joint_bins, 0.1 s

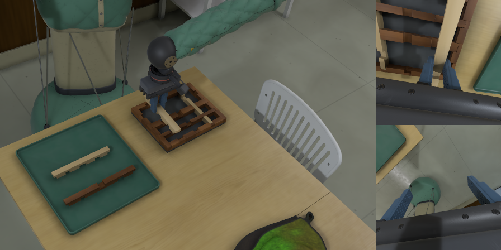R joints 123 70 -99 121 -69 103 -127, 589 -373 313, 0 0 -100, 0 -100 0, 110. L joints 114 46 -119 124 98 -72 94, 631 169 68, 0 0 -100, 38 -93 0, 19. Torso joints 483. Camera 1646 -97 1120, -64 24 -73, 22 97 12

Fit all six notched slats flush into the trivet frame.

128 128 128 128 128 128 128 255 128 128 127 127 129 129 129 0 127
